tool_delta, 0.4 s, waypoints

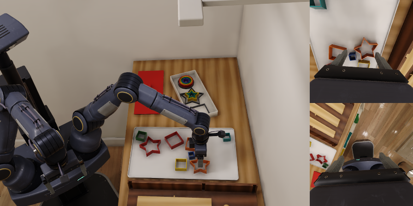R -377 1048 606, 0 100 0, -85 0 -53, 110. L 98 1294 848, 0 100 0, -4 0 -100, 86. Base. Camera 1358, -6 74 67, 100 8 0

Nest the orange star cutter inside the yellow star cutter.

R500500500500500500500 L500510511500500501500 B500500500
